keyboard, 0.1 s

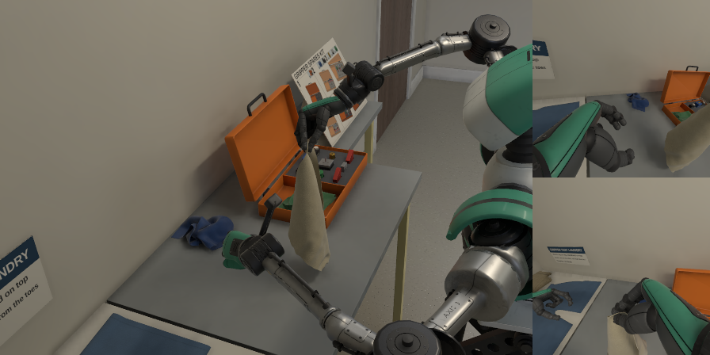R 54 674 1265, -28 73 -63, -91 0 42, 0, tips 14 40 125, 24 48 125, 6 50 126, -10 43 56, -22 42 51. L -73 800 1044, 33 69 64, 89 0 -46, 42, tips 15 -18 125, 23 -75 126, 6 -75 126, -10 -40 66, -22 -39 60. Base. Camera 1838, -3 51 86, 100 6 0

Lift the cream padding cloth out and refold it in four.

R> r4 w1 L> f1 s4 i1 q1 x1
